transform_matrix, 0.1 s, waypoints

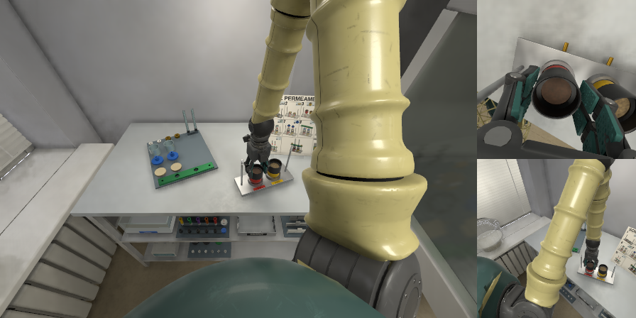R 483 -447 98, 0 1 -100, -30 -95 -1, 58. Head -39 45. Camera 114 -52 705, 55 -44 -71, -63 -78 0
matrix: 0.954 -0.300 0.002 0.483 -0.300 -0.954 0.007 -0.447 0.000 -0.007 -1.000 0.098; gripper: 0.058
head: -0.677 0.792

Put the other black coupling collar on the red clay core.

matrix: 0.954 -0.300 0.003 0.483 -0.300 -0.954 0.007 -0.447 0.001 -0.007 -1.000 0.098; gripper: 0.068
head: -0.675 0.791
